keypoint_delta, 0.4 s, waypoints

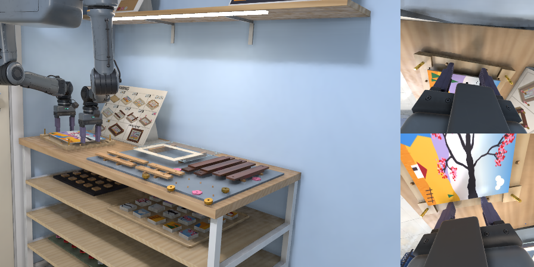R -480 366 1649, 0 100 0, 72 0 69, 62. L -666 364 1842, 2 100 -1, 72 0 69, 62. Base. Camera 402, 1 18 98, 100 -6 0

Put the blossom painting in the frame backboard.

R495501503502501507496500501 L502507498502500493508500500
